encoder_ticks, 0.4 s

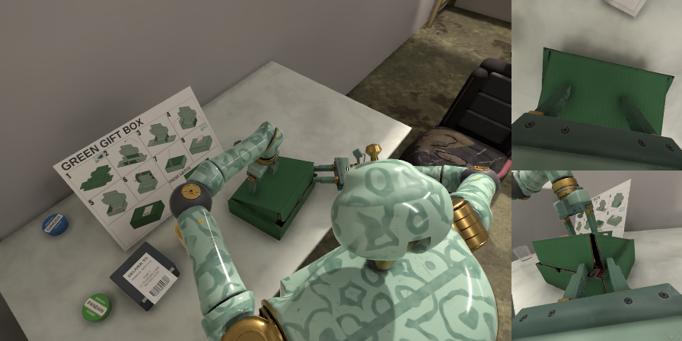R joints 31 68 -59 104 -1 40 -144, 452 -213 993, 47 88 -1, 88 -47 0, 36. L joints 100 2 -100 74 -120 100 69, 507 -30 1019, 10 5 -99, 46 -89 1, 90. Torso joints 363. Base. Camera -21 263 1835, 55 -29 -79, -48 -88 -1
2402,2827,1378,3228,2035,2505,408,36,3186,2068,915,2891,680,3181,2836,90,363,0,0,2048

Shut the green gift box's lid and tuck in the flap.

2395,2830,1382,3233,2039,2503,403,36,3198,2058,943,3025,658,3222,2961,90,364,0,0,2048
